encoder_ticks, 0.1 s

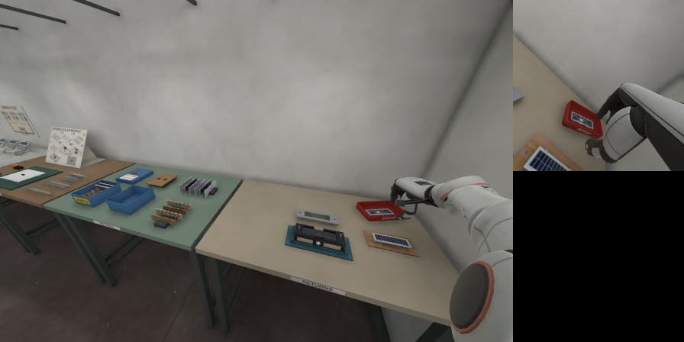R joints 36 4 102 41 32 -78, 655 -301 141, 33 -17 -93, 94 -4 34, 32, tips 21 29 176, 21 104 178, 9 62 105, -14 57 93, -31 57 83. Torso joints 279. Base. Camera 31 170 576, 88 14 -45, 15 -99 0
2452,2097,3207,2514,2414,1161,32,21,29,176,21,104,178,9,62,105,-14,57,93,-31,57,83,279,0,0,2048

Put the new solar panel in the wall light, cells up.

2458,2101,3180,2310,2520,1341,32,21,29,176,21,103,178,9,62,106,-14,57,94,-30,56,84,279,0,0,2048
